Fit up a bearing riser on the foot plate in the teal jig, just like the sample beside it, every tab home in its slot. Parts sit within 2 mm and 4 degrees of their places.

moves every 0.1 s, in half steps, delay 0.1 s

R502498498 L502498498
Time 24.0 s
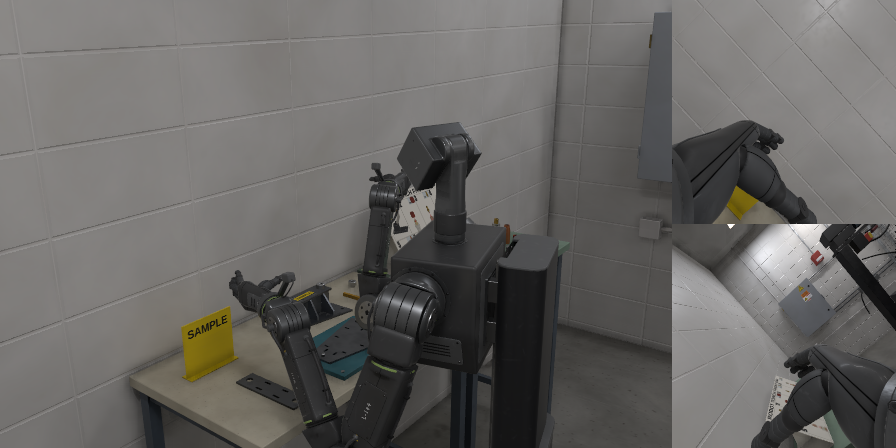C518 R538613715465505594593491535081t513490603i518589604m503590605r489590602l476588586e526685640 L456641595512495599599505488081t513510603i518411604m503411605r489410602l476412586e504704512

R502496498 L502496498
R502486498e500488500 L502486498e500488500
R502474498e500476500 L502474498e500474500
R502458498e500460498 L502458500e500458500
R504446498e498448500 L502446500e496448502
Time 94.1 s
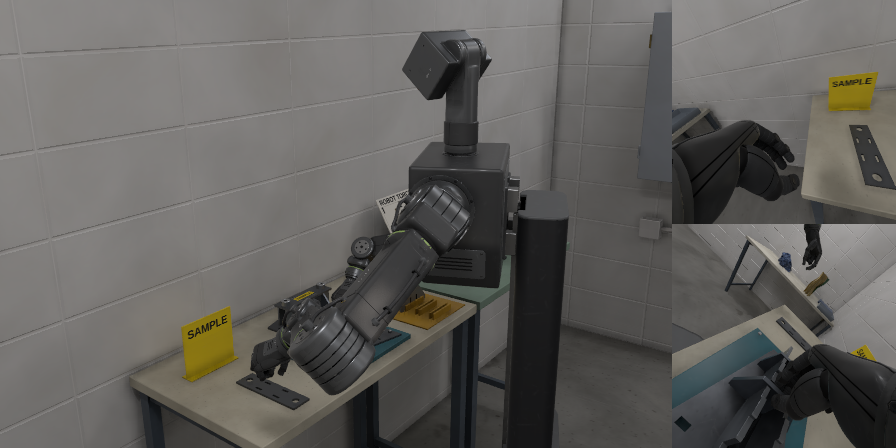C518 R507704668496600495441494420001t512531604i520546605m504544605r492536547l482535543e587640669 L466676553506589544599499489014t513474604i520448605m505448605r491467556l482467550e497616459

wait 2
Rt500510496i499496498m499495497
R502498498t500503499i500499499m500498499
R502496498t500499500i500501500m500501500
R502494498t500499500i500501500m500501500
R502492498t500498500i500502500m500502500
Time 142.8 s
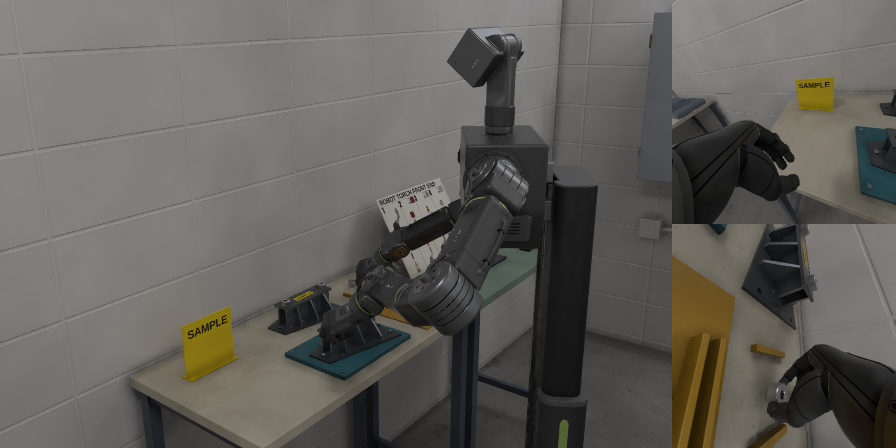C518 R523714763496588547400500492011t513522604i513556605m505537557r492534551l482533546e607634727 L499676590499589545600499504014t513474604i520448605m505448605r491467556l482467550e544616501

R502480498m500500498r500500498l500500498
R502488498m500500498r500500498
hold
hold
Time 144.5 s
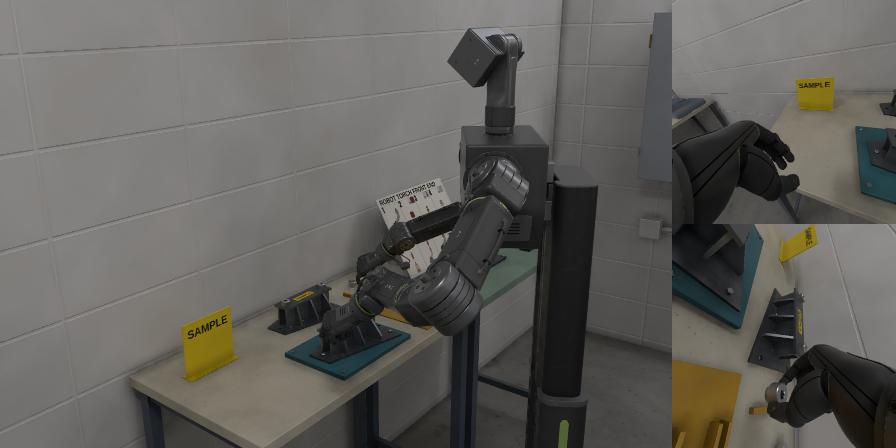C518 R522701731488589545404500474012t513522604i513556605m505538553r491535547l482535543e618633724 L499676590499589545600499504014t513474604i520448605m505448605r491467556l482467550e544616501

R497458372496470500500
R499458372496470500500
R499460372496472500500
R497460372498474500500
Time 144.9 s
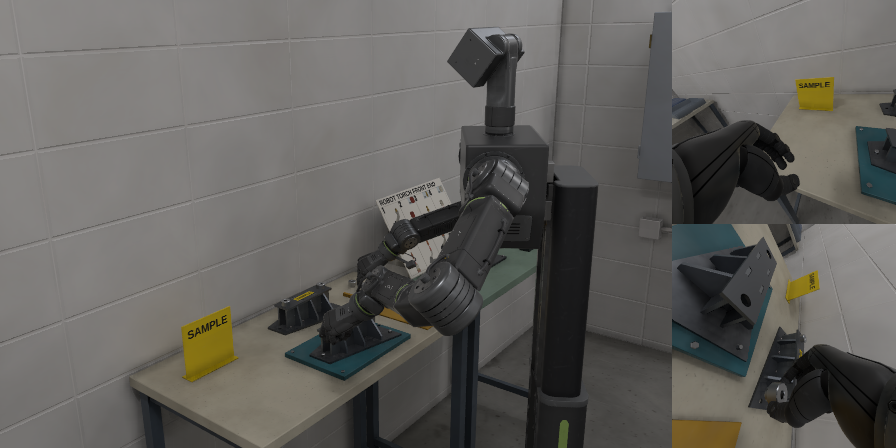C518 R521694710481589541409500458012t513522604i513556605m505538553r491535547l482535543e618634723 L499676590499589545600499504014t513474604i520448605m505448605r491467556l482467550e544616501

R497462372498476500500
R498472382498478500500
R498488396498482500500
R499508420498486500500
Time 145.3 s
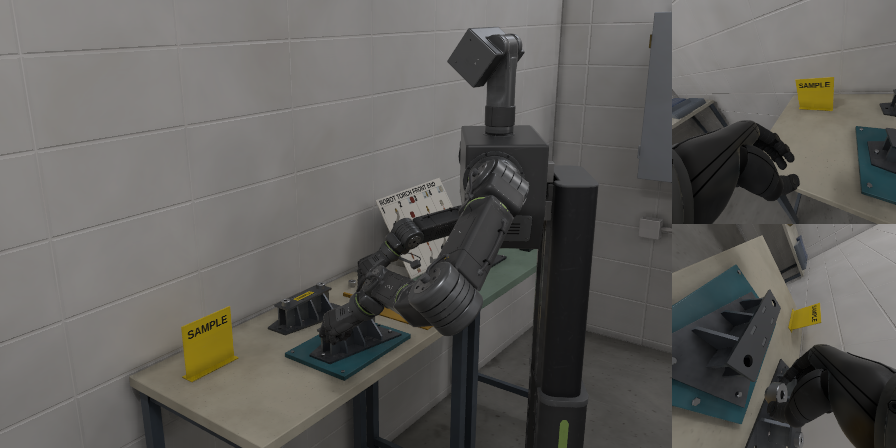C518 R520690690476589538415499448012t513522604i513556605m505538553r491535547l482535543e616639719 L499676589499589545600499504014t513474604i520448605m505448605r491467556l482467550e544616501

R500526448498490500500
R501534470
R501530486498496500500
R502520494
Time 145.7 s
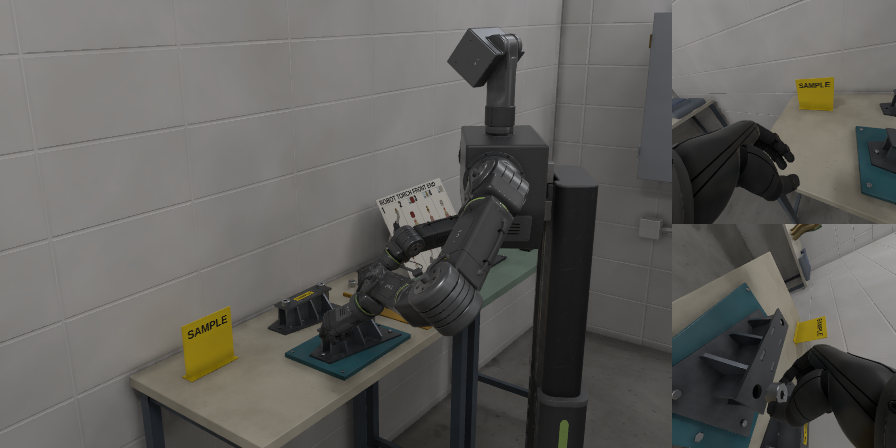C518 R520694683474590536417499444012t513522604i513556605m505538553r491535547l482535543e615643715 L499676589499589545600499504014t513474604i520448605m505448605r491467556l482467550e544616501

R502512500
hold
hold
hold
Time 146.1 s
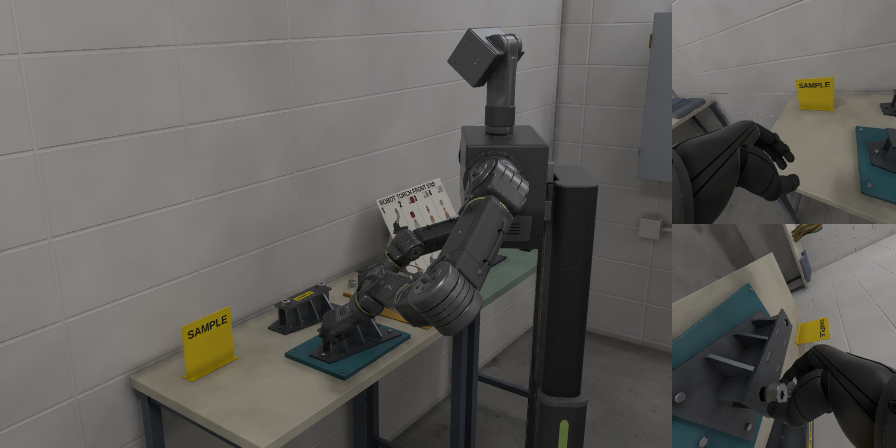C518 R520696683474590536417499444012t513522604i513556605m505538553r491535547l482535543e615644715 L499676589499589545600499504014t513474604i520448605m505448605r491467556l482467550e544616501

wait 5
R504502500
R506504498
R506506498
R506508498
R504508500
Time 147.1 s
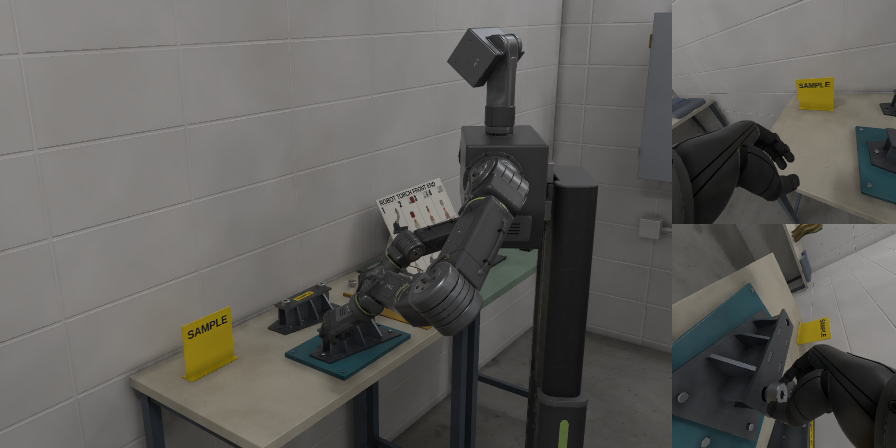C518 R520697683474590536417499444012t513522604i513556605m505538553r491535547l482535543e615644715 L499676589499589545600499504014t513474604i520448605m505448605r491467556l482467550e544616501

R502508500
R502508500
R502508500
R502508500
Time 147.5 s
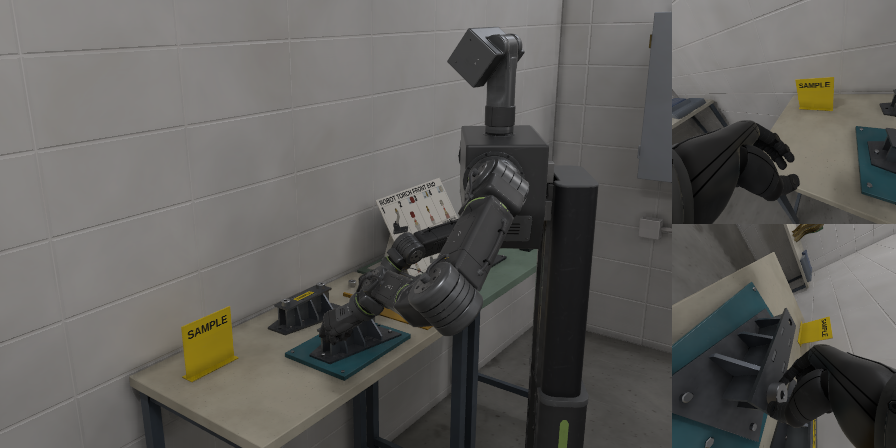C518 R520698683474590536417499444012t513522604i513556605m505538553r491535547l482535543e615644714 L499676589499589545600499504014t513474604i520448605m505448605r491467556l482467550e544616501

R502508500
hold
hold
hold
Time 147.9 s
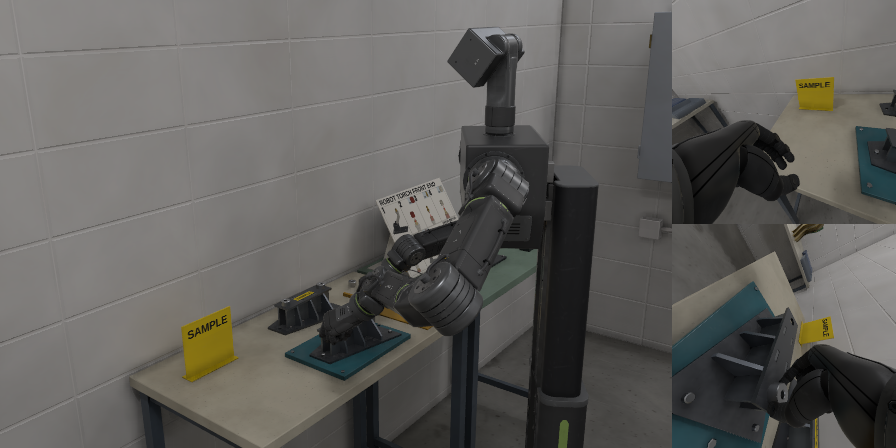C518 R520699683474590536417499444012t512523604i513556605m505538553r491535547l482535543e615645714 L499676589499589545600499504014t513474604i520448605m505448605r491467556l482467550e544616501

Rt501511497i502489497r500501500
R502500500t500504499i500496499
R502498500t500499500i500501500r500499500
Rt500499500i500501500r500499500
R502494502t500498500i500502500
R502488502t500498500i500502500
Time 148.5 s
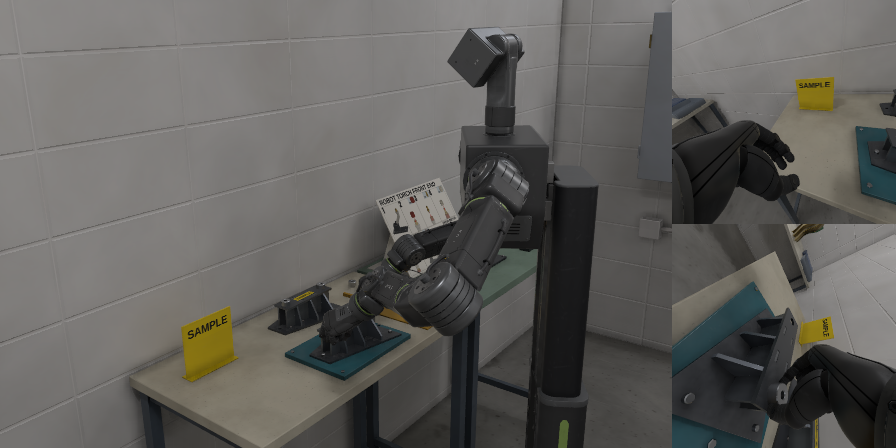C518 R520699683474590536417499444015t512520604i513558605m505538553r491535547l482535542e615645714 L499676589499589545600499504014t513474604i520448605m505448605r491467556l482467550e544616501

R502476500t500494500i500506500m500500501r500500501l500500501
R502462500t500497500i500502500m500499503r500500503l500500502
R500446508500504500500t501494500i500506500m500500505r500499503l500499502
R499440522500508500500m500500505r500499505l501498504
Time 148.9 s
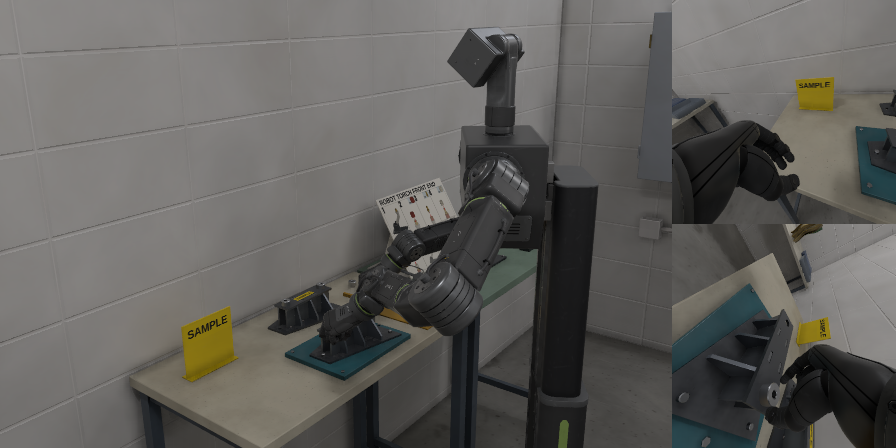C518 R520694683475590536417499444021t512516604i513562605m505537556r492534549l481535544e615643716 L499676589499589545600499504014t513474604i520448605m505448605r491467556l482467550e544616501

R498448546500514500500m500500505l500499503
R495466572502518500500m500499504l501498503
R492488598502526500500m500499503r500500502l501499502
R490504616502532500500r500500502l501499502
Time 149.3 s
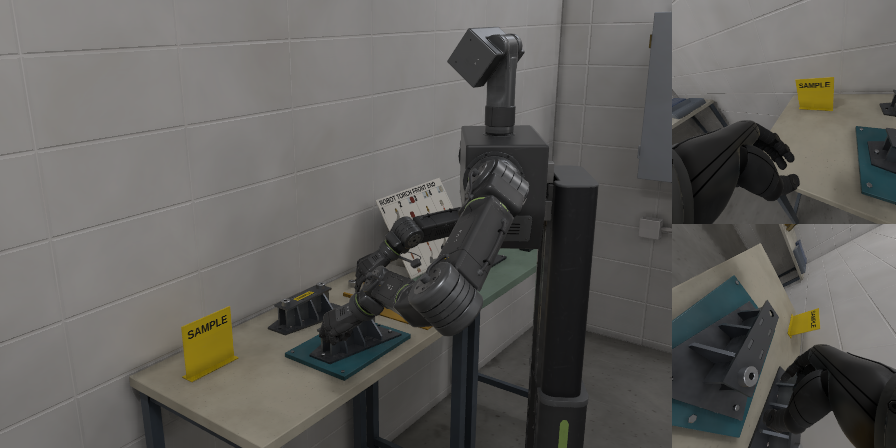C518 R519687693478590539412499452026t513513604i512566605m505537561r492534553l482532548e615639720 L499676589499589545600499504014t513474604i520448605m505448605r491467556l482467550e544616501

R491514624502536500500m500500501
R491518628502540500500r500500502l500500501
R489520631502542500500
R489522631502546500500
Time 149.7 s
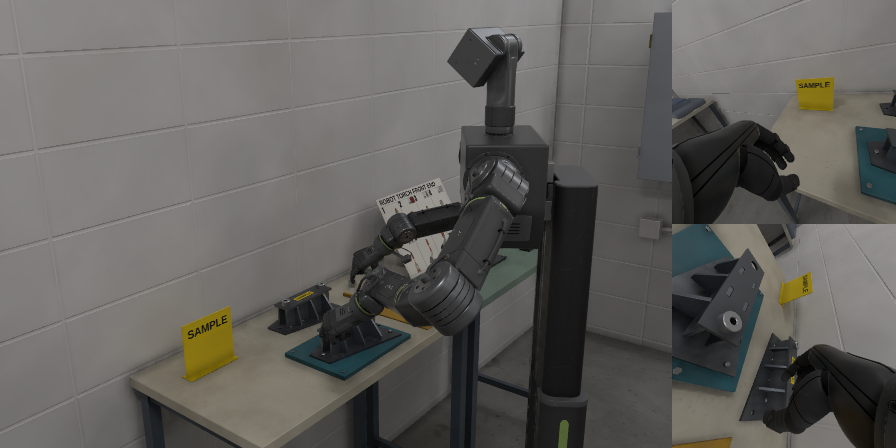C518 R518690714487590542404500472026t513513604i512566605m505537562r492533555l482532549e616637722 L499676590499589545600499504014t513474604i520448605m505448605r491467556l482467550e544616501

R489522631504546500500l500501501
R489522629504548500500
R489522629504548500500
R489522629504548500500
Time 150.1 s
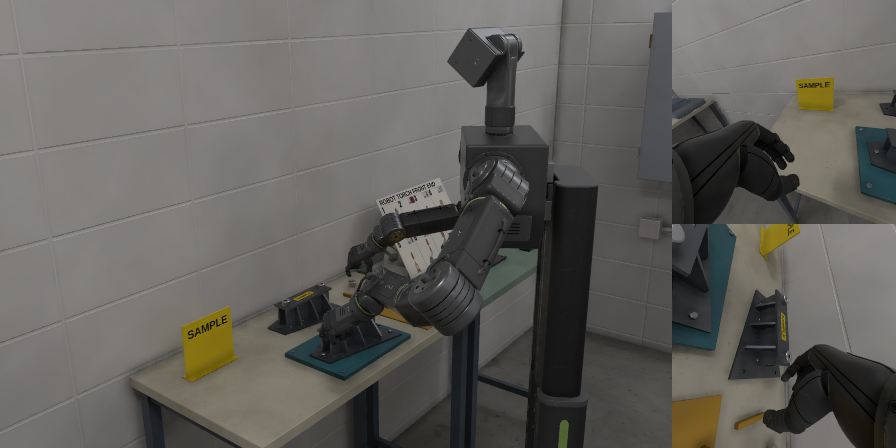C518 R516694736499589545400500498026t513513604i512566605m505537562r492533556l482533550e612639721 L499676590499589545600499504014t513474604i520448605m505448605r491467556l482467550e544616501

R489522629504546500500
R489522629502544500500
R489524629502542500500
R489528627502538502500
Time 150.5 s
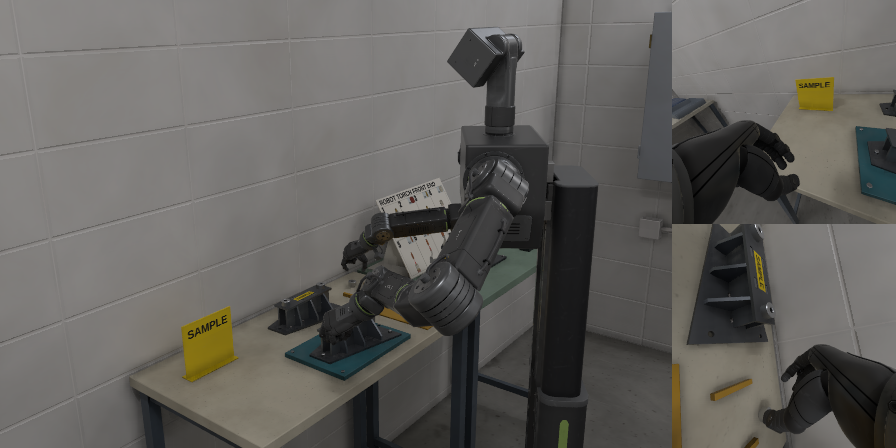C518 R514698757511589544403501523026t513513604i512566605m505537562r492533556l482533550e604642720 L499676590499589545600499504014t513474604i520448605m505448605r491467556l482467550e544616501

R490536618504534502500
R492544604504530500500
R495550574502522500500
R496550542502516500500
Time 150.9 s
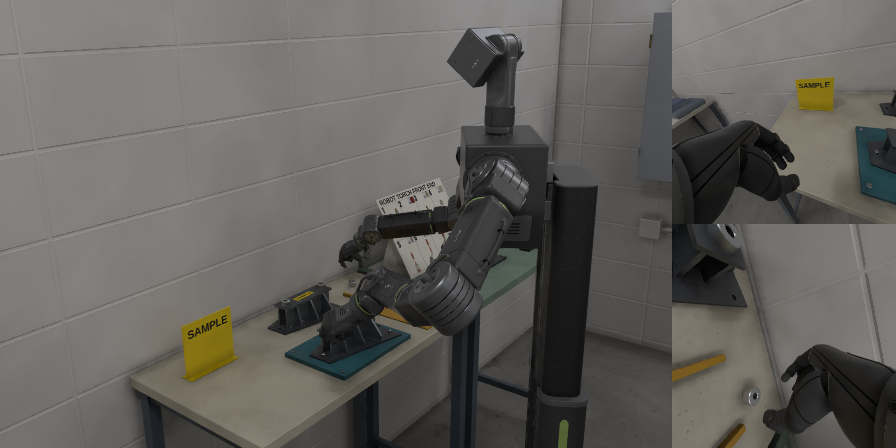C518 R512705775519589542408500540026t513513604i512566605m505537562r492533556l482533550e592644719 L499676590499589545600499504014t513474604i520448605m505448605r491467556l482467550e544616501

R499540518
R500528506
R500516500
R502510498
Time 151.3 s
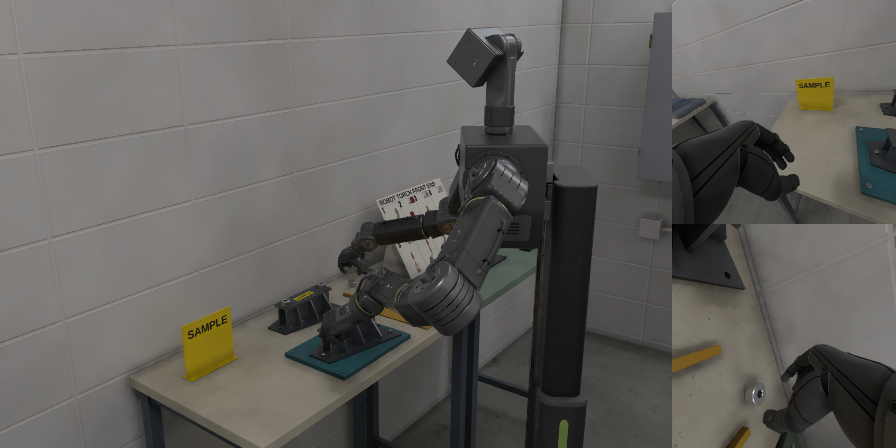C518 R512710778520588542410500543026t513513604i512566605m505537562r492533556l482533550e587645717 L499676590499589545600499504014t513474604i520448605m505448605r491467556l482467550e544616501

hold
hold
hold
hold
R502506502
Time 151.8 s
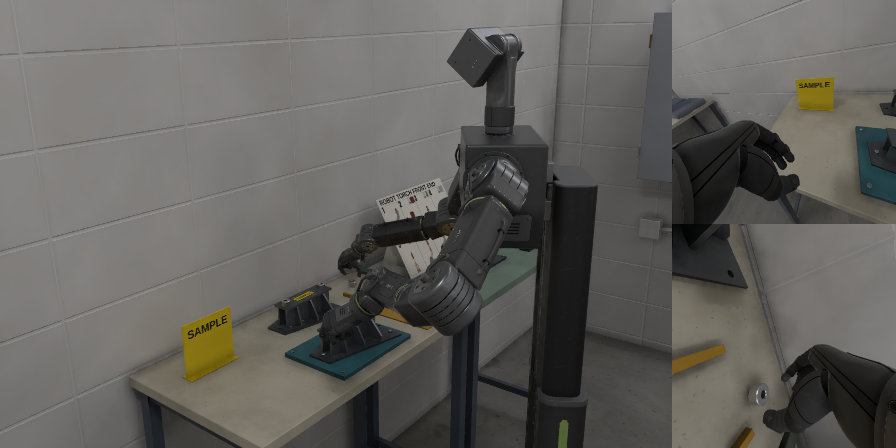C518 R512711778520588543410500543026t513513604i512566605m505537562r492533556l482533550e586645717 L499676590499589545600499504014t513474604i520448605m505448605r491467556l482467550e544616501

R502516502
R502528502
R502536500t500503500i500497500
R502532500t500505500i500495500
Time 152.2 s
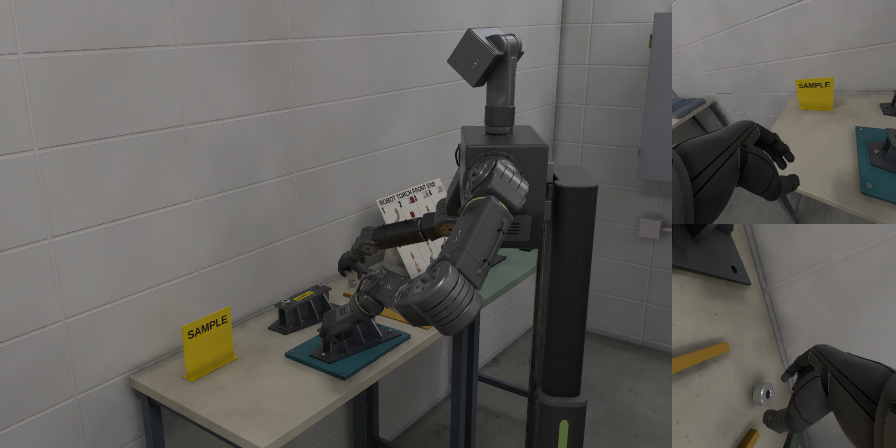C518 R512715778520588543410500543025t513513604i512565605m505537562r492533556l482533550e584646716 L499676590499589545600499504014t513474604i520448605m505448605r491467556l482467550e544616501

R502522498i500495500
Rt500504500i500495500
R502504498t500504500i500495500
Rt500504500i500495500
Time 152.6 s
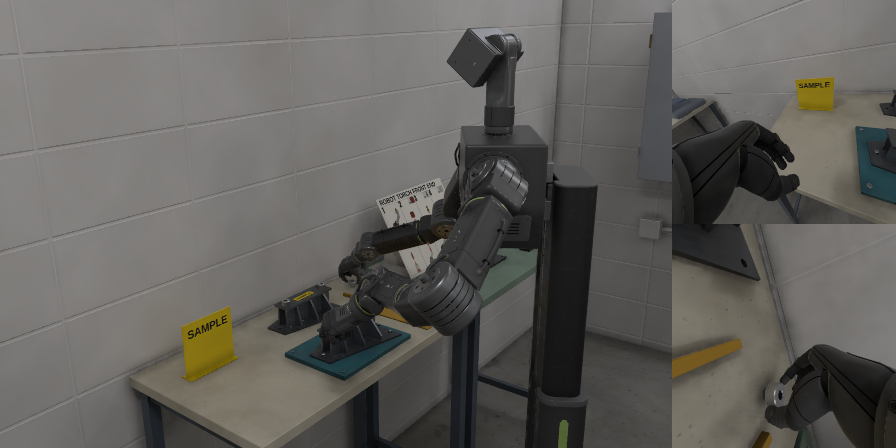C518 R512718778520588543410500543017t513518604i513559605m505537562r492533556l482533550e582646715 L499676590499589545600499504014t513474604i520448605m505448605r491467556l482467550e544616501

R502500500t500504500i500495500
Rt500504500i500495500
Rt500501500i500497500
Rt500507498i501492498m500500499r500500499l500500499
Rt501513497i502487496m500500497r500500497l500500498
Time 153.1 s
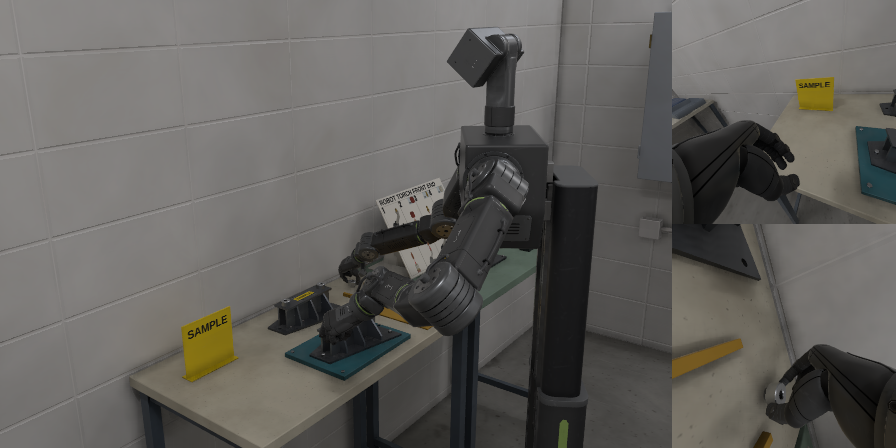C518 R512718778520588543410500543013t513521605i512556606m505537562r492533556l482533550e582646715 L499676590499589545600499504014t513474604i520448605m505448605r491467556l482467550e544616501

R502494500t501515496i502485495l501500498
R502486498t501516496i502485495m500500497l501500498
R502472498m500500497r500500498l501500498
R502462498r500500498
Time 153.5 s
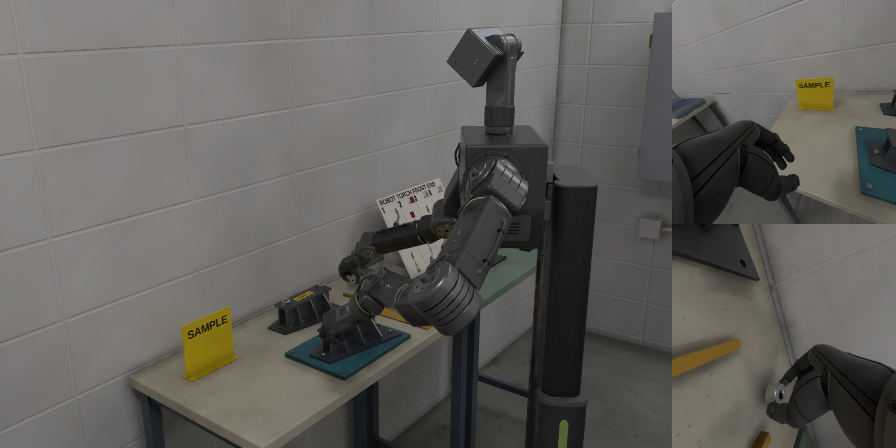C518 R512717778520588543410500543012t513521604i513555605m506537558r492533553l483533548e583646715 L499676590499589545600499504014t513474604i520448605m505448605r491467556l482467550e544616501

R502462500m500500497r500500498l500500498
R502466498
R502478498m500500497r500500498l500500498
hold
